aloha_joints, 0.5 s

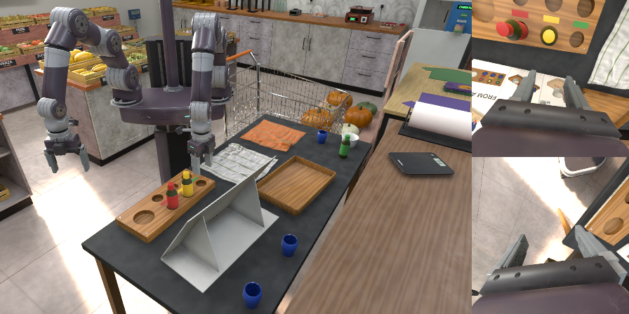R joints 26 24 22 107 0 27 -26, 382 -346 202, 0 0 -100, 0 100 0, 94. L joints -13 18 35 101 1 26 59, 397 111 185, -1 -1 -100, -73 68 0, 56. Torso joints 817. Base. Camera 1352 101 836, -84 12 -54, 12 99 2
[-0.221, 0.313, 0.618, 1.763, 0.019, 0.452, 1.025, 0.60, 0.455, 0.416, 0.385, 1.865, -0.001, 0.476, -0.454, 1.00, 0.817, 0.000, 0.000, 0.000]

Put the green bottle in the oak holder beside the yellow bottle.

[0.156, 0.219, 0.663, 1.888, -0.009, 0.379, 0.613, 0.60, 0.454, 0.415, 0.386, 1.865, -0.003, 0.475, -0.451, 1.00, 0.817, 0.000, 0.000, 0.000]
